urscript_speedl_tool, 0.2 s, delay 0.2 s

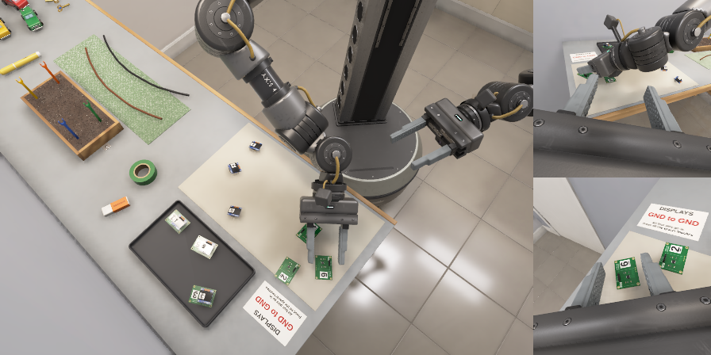R 91 695 166, -5 51 -86, -100 0 5, 50. L 250 586 350, -90 21 -39, -37 12 92, 63. Camera 1556, -4 89 45, 100 4 0

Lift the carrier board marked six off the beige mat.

speedl(in_tool([-0.034, 0.001, 0.047, 0.00, 0.00, 0.00]), a=5) # right
rq_move(139) # right
speedl(in_tool([0.000, 0.000, 0.000, 0.00, 0.00, 0.00]), a=5) # left
rq_move(109) # left
